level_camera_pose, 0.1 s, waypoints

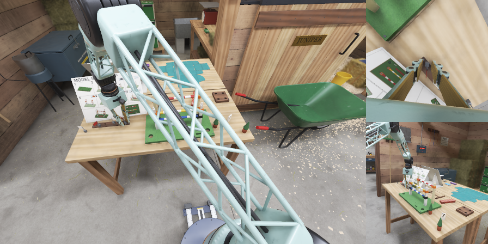R -400 719 648, 0 100 0, -63 0 -78, 31. Base. Camera 754, 0 75 66, 100 0 0
R400680412500600500437500422031 B500500500

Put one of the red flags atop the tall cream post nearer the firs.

R400680412500600500437500422007
